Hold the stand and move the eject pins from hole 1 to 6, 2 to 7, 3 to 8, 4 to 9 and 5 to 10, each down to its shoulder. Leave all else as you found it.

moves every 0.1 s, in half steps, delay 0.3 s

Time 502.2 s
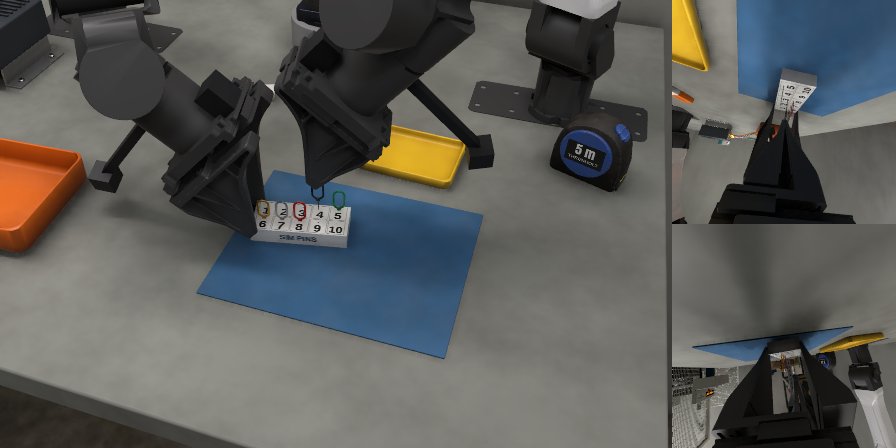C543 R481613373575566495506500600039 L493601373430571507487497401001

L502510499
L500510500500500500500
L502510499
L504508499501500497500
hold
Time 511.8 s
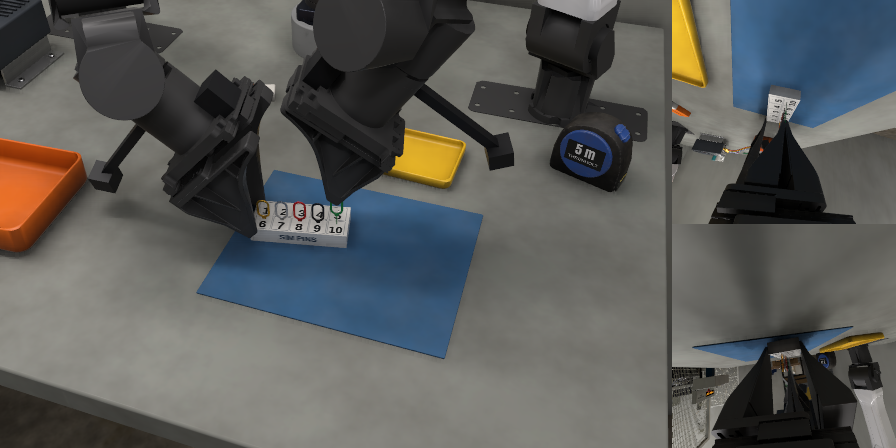C543 R481613373575566495506500600039 L497603371440580506487497401000

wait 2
L502502506502500499500
L502506506
L500512504
L501516504
L501518504
L502516506
L502514506504500499500
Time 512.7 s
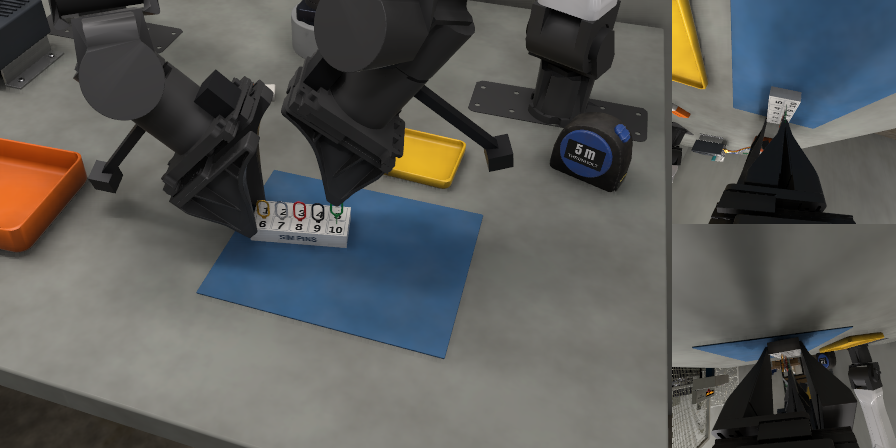C543 R481613373575566495506500600039 L497605371439579506487497401000

L504512505
hold
hold
L500500500500500500500
hold
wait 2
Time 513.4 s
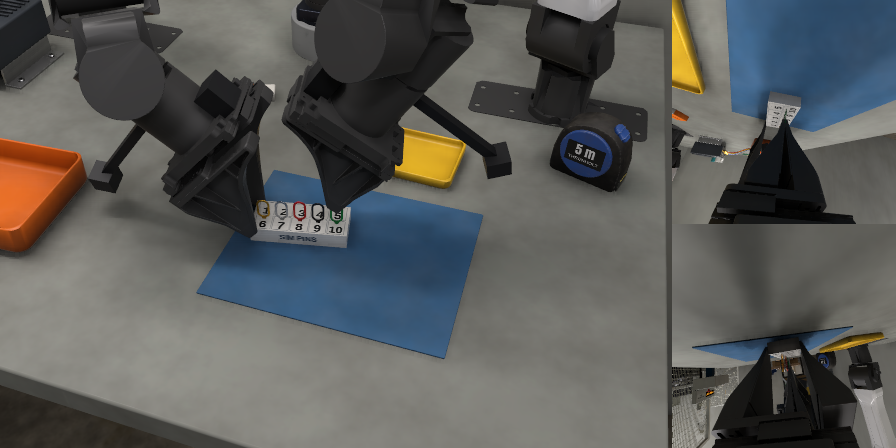C543 R481613373575566495506500600039 L498606371439579505487497401000

R499504498500500500521 L500502500500500500514
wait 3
R499498498 L502496499
R497484497497500499500 L502484499
R494468496496500501500 L506468500
R488454496497500503500 L513454495497500499500
R479442495497502508500 L521446492495500493500
